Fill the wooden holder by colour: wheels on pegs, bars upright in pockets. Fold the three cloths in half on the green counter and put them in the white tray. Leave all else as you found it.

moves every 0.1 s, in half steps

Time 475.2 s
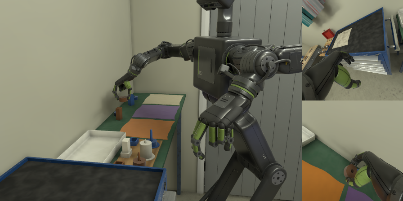C516 R456599602500600500402500518040t516518624i524573625m506574626r490543556l478542551e519545667 L532577396499600500590501543064t515493625i524414625m506414625r490460566l478461560e628524427

R491496389500480500500
R495496389500480500500
R501498388498478500500
R505498390498478502500
R507498390500480502500e432518422
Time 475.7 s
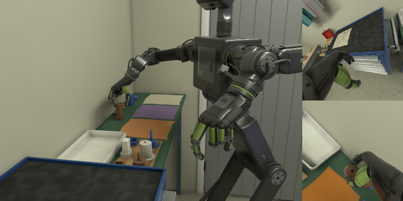C516 R456599571500600500400500499040t516518624i524573625m506574626r490543556l478542551e497552650 L532577396499600500590500543064t515493625i524414625m506414625r490460566l478461560e628524427

R513498391500480500500e436512417
R515496389500478500500e443512413
R519498391500478500500e451514412
R523496391498480500500e457512408
R527498392498480500500e463510407
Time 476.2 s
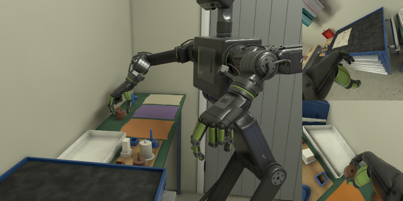C516 R460599541500600500402501480040t516518624i524573625m506574626r490543556l478542551e483555626 L532577396500600500590500543064t515493625i524414625m506414625r490460566l478461560e628524427

R528498396498480500500e471506407
R530498396498478502500
R532496396498478502500
R536500395500478500500
R536500395500478500500
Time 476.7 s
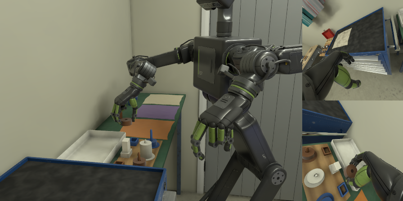C516 R469599512500600501408501460040t516518624i524573625m506574626r490543556l478542551e478557600 L532577396499600500590500543064t515493625i524414625m506414625r490460566l478461560e628524427

R536502395498480500500e502498404
R534506396498480500500e507496406
R536510397498478500500e513498407
R534514400498480500500
R531518410498488502500
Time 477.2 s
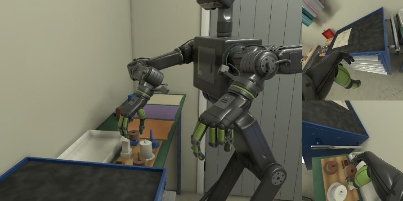C516 R478602484500600500417501444040t516518624i524573625m506574626r490543556l478542551e480557575 L532577396499600500590500543064t515493625i524414625m506414625r490460566l478461560e628524427

R526520426
R520520447
R513518465
R507512483
hold
